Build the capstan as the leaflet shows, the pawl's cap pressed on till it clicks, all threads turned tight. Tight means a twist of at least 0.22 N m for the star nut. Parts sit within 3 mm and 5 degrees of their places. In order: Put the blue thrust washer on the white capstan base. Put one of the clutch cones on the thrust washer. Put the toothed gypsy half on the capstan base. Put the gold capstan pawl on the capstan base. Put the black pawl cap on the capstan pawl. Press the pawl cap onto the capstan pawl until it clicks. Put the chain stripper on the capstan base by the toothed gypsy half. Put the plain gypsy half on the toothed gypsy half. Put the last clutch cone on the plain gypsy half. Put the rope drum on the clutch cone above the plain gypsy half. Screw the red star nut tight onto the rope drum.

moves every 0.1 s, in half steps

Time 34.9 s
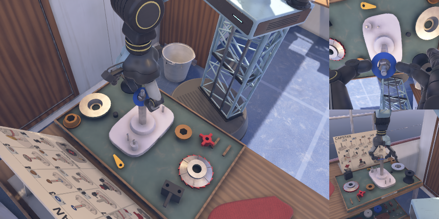C552 R487625362500600500439500579048t500463659i530599674m500534661r470600673e559483415

R502518504489500516500
R503524502484500520500
R505530503484500520500t500503500m500493499
R505534503484500520500
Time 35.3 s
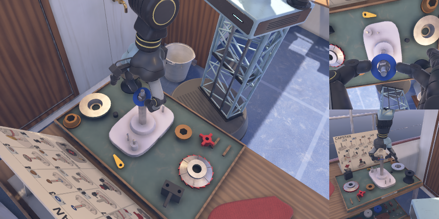C552 R487626362487599490439500579049t500462657i530599674m500534658r470600673e563479419

R505538503485500521500
R505538503485500521500
R503522507484500523500
R502516508483500522500t500504499m500498500
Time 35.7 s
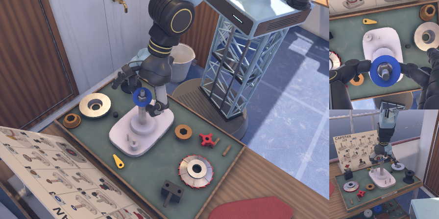C552 R487632362473594480439500579041t500464658i530599674m500528659r470600673e564477420

R501516506482500522500t500504499m500498500
R502514504484500520500
Rt500504500m500497500
Rt500504500m500497500
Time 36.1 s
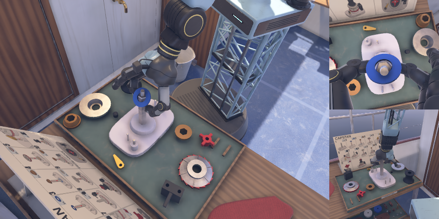C552 R487635363462588471439500579035t500467657i530600674m500526658r470600673e559476423

Rt500503501i500525483m500500502r500525484
Rt500505501m500497502
Rt500505500m500496501
Rt500505500m500495500
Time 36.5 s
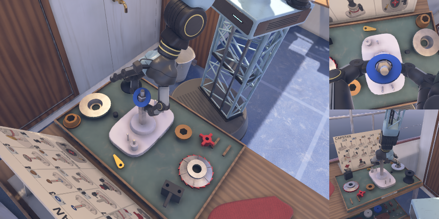C552 R487635363462588471439500579027t500472658i530622659m500523660r470623659e559476424

Rt500504500m500495500
Rt500504500m500500499
Rt500497499m500506499
R501502498499500502500t500492499m500511499
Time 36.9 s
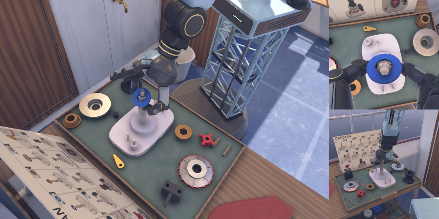C552 R487635362462587470439500579027t500474658i530624657m500524660r470624657e559476424

R499504497497500505500t500490499m500510500
R501508498492500509500t500494500m500505500
R500512500489500512500t500499500m500501500
R499516502487500515500m500499500
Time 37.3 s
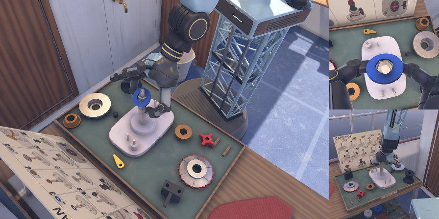C552 R487636362456583466439500579041t500467658i530624657m500531660r470624657e555476424

R502522501486500520500
R503530502485500519500m500499500
R504534501486498517500
R502540501490500510500
